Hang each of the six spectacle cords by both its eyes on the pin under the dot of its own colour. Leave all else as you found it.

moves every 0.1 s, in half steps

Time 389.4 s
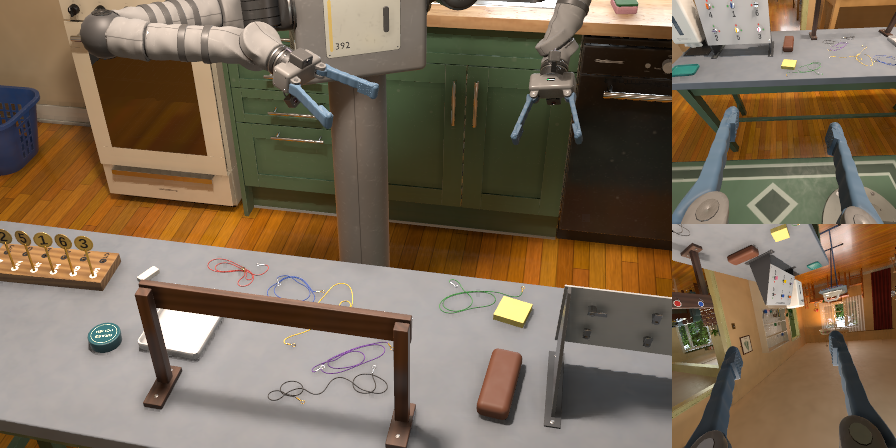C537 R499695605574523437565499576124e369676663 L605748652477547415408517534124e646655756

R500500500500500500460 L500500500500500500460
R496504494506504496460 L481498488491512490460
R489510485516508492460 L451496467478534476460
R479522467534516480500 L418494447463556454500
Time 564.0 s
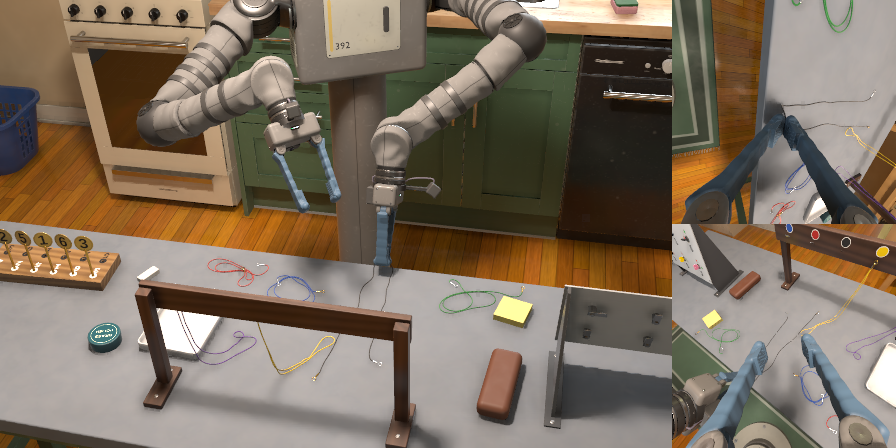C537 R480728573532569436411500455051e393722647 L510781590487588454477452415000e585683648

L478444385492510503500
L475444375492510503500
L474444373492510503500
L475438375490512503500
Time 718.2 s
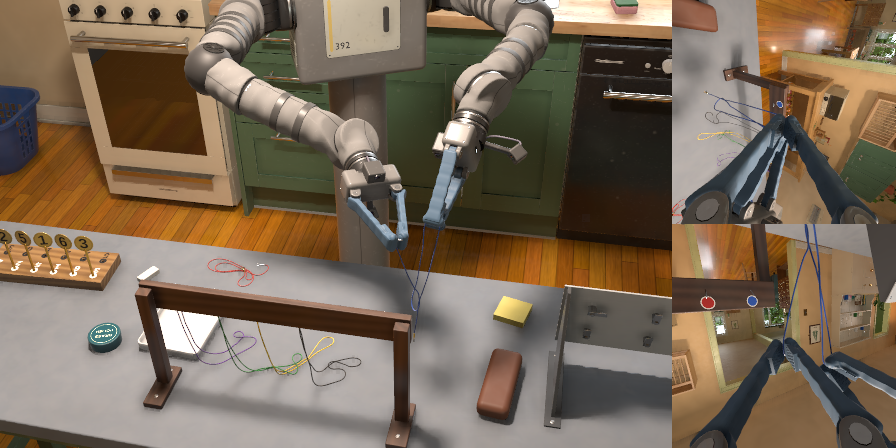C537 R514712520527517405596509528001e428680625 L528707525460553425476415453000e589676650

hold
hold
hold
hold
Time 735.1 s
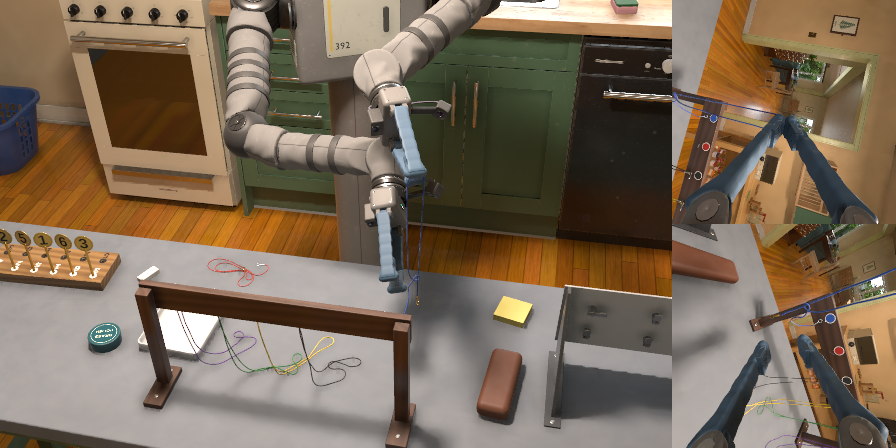C537 R513742529498545411464417458040e443723630 L522683523518521404504402479000e563657650

R537506500510566392500e579532517
R538506498510566392500
R537506500508568395500
R535506499508566402500
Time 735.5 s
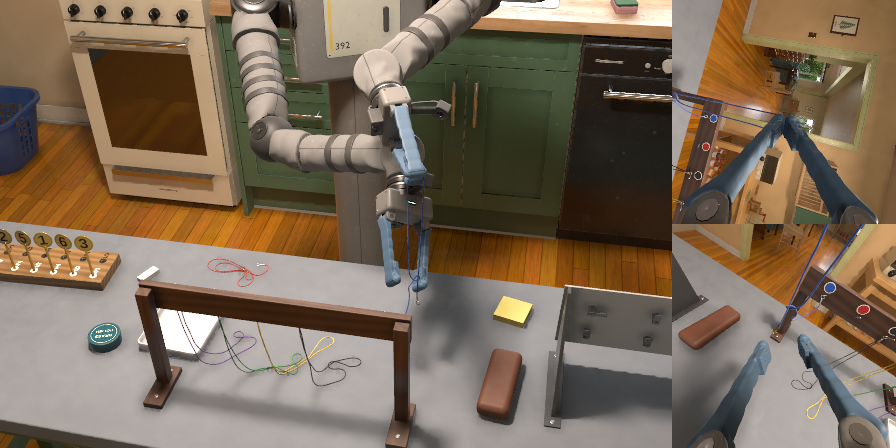C537 R518743529496551414416452475040e456727634 L522683523518521404504402479000e563657650

R530506501506556418500
R523504501504544439500
R513504501503528462500
hold
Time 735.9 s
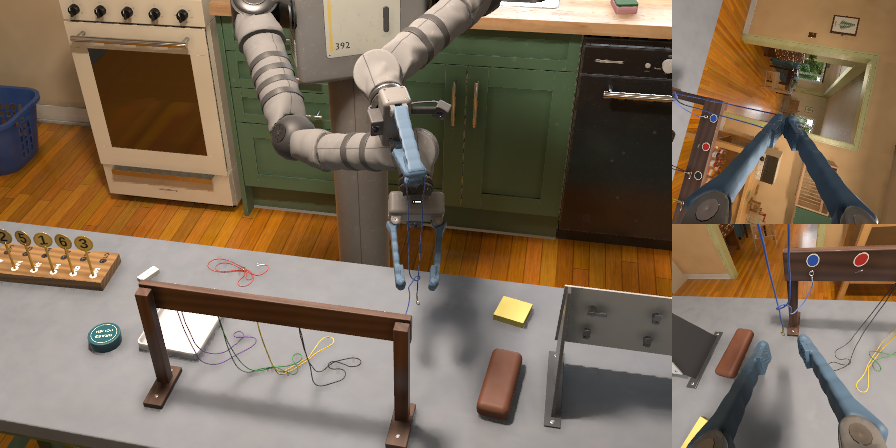C537 R523744529494557418400497504040e466728636 L522683523518521404504402479000e563657650

hold
hold
hold
hold
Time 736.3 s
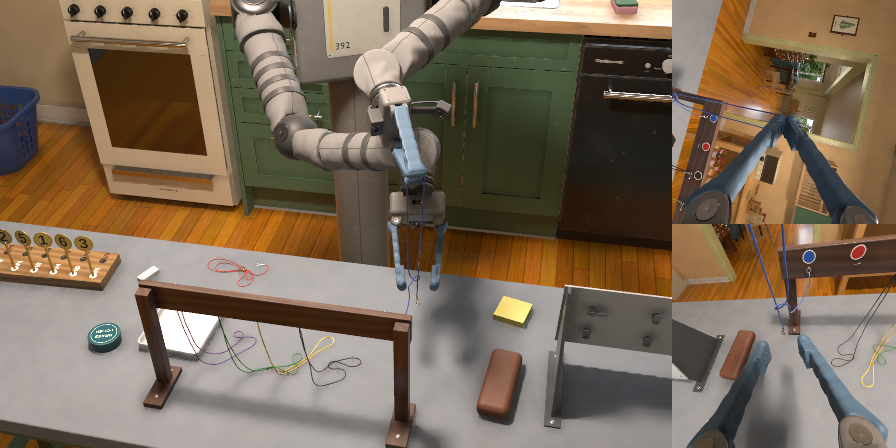C537 R523744529494557418400500507040e467728637 L522683523518521404504402480000e563657650

hold
hold
hold
hold
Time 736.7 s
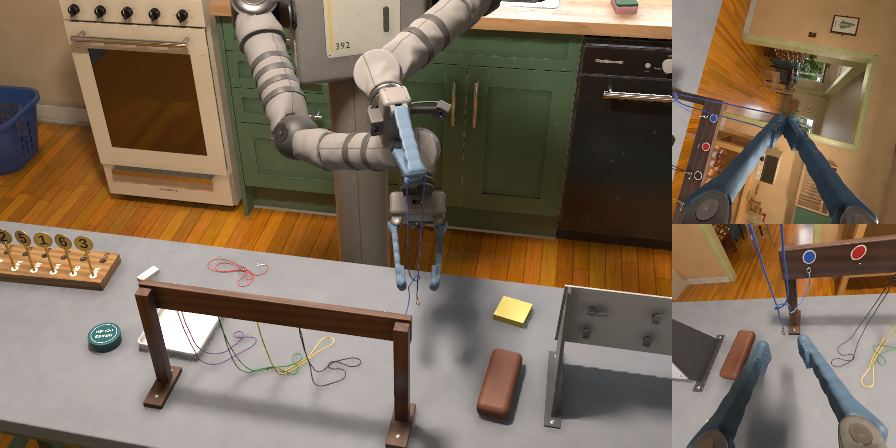C537 R523744529494557418400500507040e467728637 L522683523518521404504402480000e563657650

hold
hold
hold
R500498494500502500490
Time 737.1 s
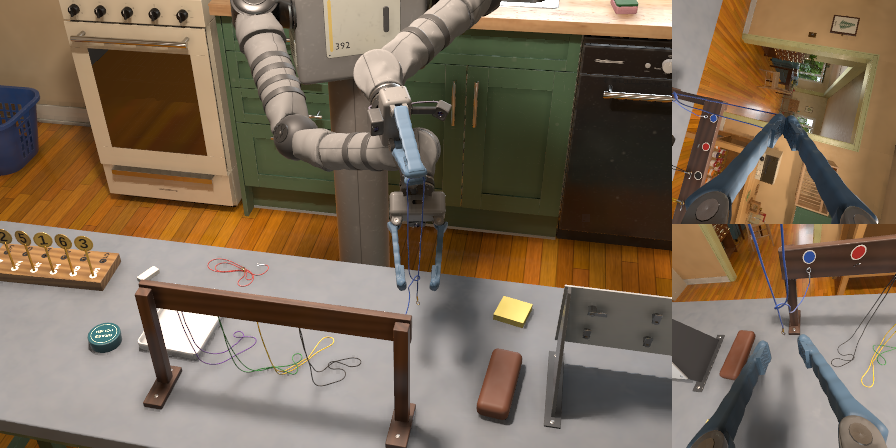C537 R523744529494557418400500507040e467728637 L522683523518521404504402480000e563657650

R499498487500506500500
R497496475500512500500
R495496465500518500500
R495494459500520500500
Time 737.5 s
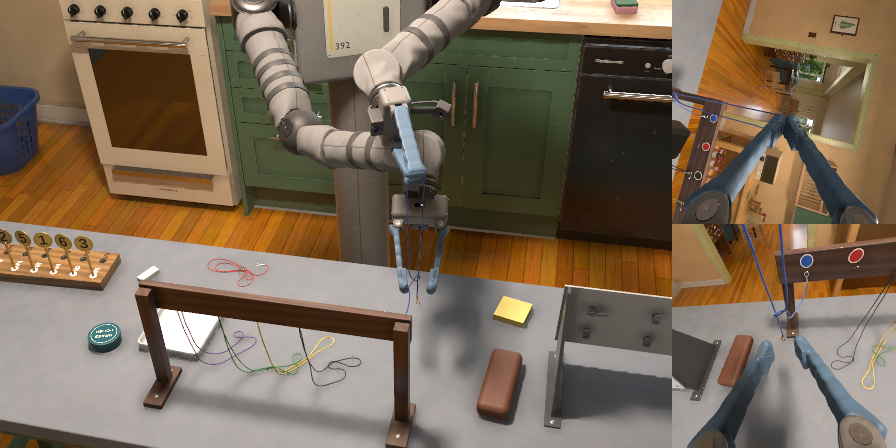C537 R522744525490557419401499512030e471724636 L522683523518521404504402479000e563657650

R496494457500520500500
R497494464500518500500
R497496475500514500500
R497498486
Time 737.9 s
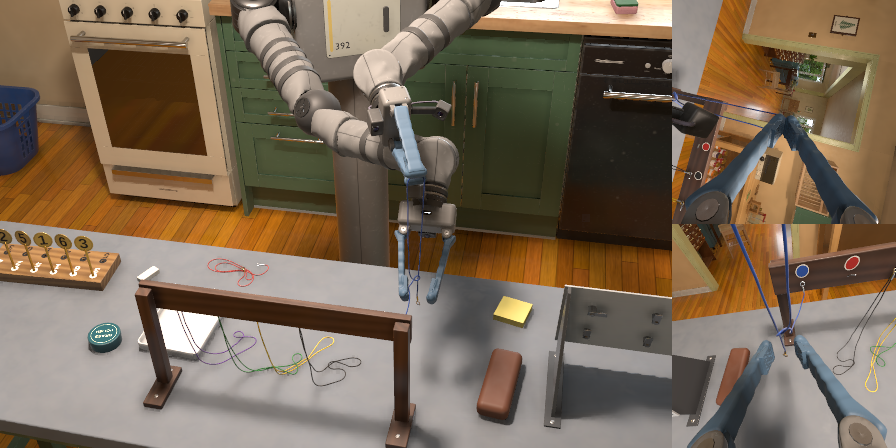C537 R522743520482557420402499522030e480712635 L522683523518521404504402479000e563657650

hold
hold
hold
hold
R500498500500500500486
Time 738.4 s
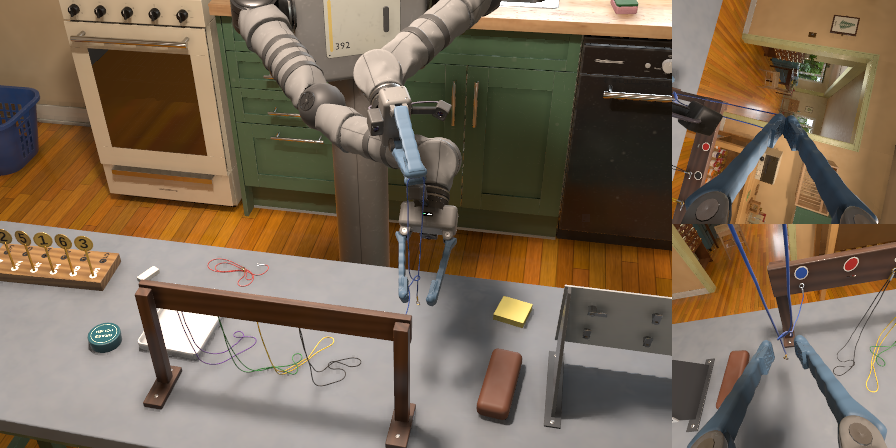C537 R522743518480557421403500524030e482710635 L522683523518521404504402480000e563657650

hold
R498500499
hold
hold
